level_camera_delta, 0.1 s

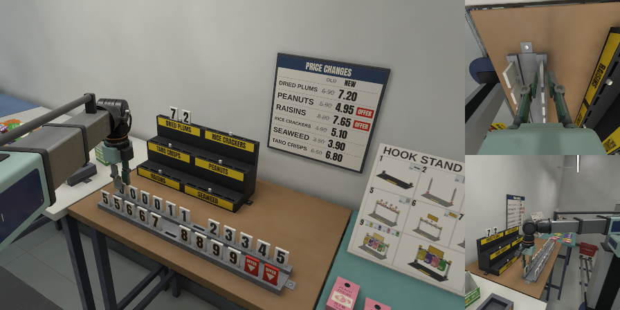R -310 547 836, 0 100 0, 50 0 87, 20. Base. Camera 612, 2 46 89, 100 -5 0

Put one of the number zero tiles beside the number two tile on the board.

R500510499500500500500 B500500500
